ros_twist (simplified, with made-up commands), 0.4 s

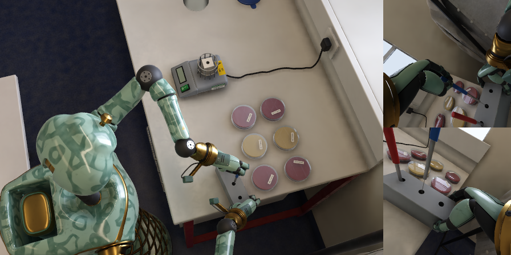R 467 -59 46, -3 34 -94, 99 13 1, 54, tips 13 6 105, 18 73 105, 4 73 105. L 451 6 220, 33 -9 -94, -85 41 -33, 0, tips 16 -40 99, 18 -51 103, 3 -51 103. Camera 239 -284 1421, 10 35 -93, 96 -27 0

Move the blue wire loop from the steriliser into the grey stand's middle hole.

right_twist: {linear: {x: 0.000, y: 0.001, z: 0.000}, angular: {x: 0.00, y: 0.00, z: 0.00}}
right_gripper: {position: 0.039}
right_thumb: {thumb_x: 0.000, thumb_y: 0.000, thumb_z: 0.000}
right_index: {index_x: 0.000, index_y: 0.000, index_z: 0.000}
right_middle: {middle_x: 0.000, middle_y: 0.000, middle_z: 0.000}
left_twist: {linear: {x: 0.001, y: -0.011, z: -0.087}, angular: {x: 0.07, y: 0.01, z: 0.00}}
left_gripper: {position: 0.000}
left_thumb: {thumb_x: 0.000, thumb_y: 0.000, thumb_z: 0.000}
left_index: {index_x: 0.000, index_y: 0.000, index_z: 0.000}
left_middle: {middle_x: 0.000, middle_y: 0.000, middle_z: 0.000}
